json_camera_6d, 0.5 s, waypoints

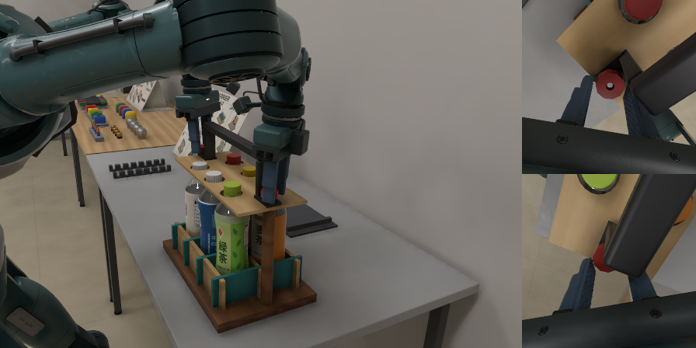R 23 29 741, -8 93 36, 43 -29 85, 34. L -136 -65 999, 4 95 31, -43 29 -85, 36. Base. Camera 1262, 2 -94 -33
{"right": {"position": [0.023, 0.029, 0.741], "rotation": [-0.899, -0.226, 0.374, 0.429, -0.294, 0.854], "gripper": 0.034}, "left": {"position": [-0.136, -0.065, 0.999], "rotation": [0.900, 0.104, -0.424, -0.435, 0.292, -0.852], "gripper": 0.036}, "base": [0.000, 0.000, 0.000]}

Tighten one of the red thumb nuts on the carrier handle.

{"right": {"position": [0.021, 0.030, 0.739], "rotation": [-0.734, -0.305, 0.607, 0.676, -0.233, 0.700], "gripper": 0.025}, "left": {"position": [-0.135, -0.066, 1.001], "rotation": [0.738, 0.178, -0.651, -0.674, 0.234, -0.700], "gripper": 0.025}, "base": [0.000, 0.000, 0.000]}
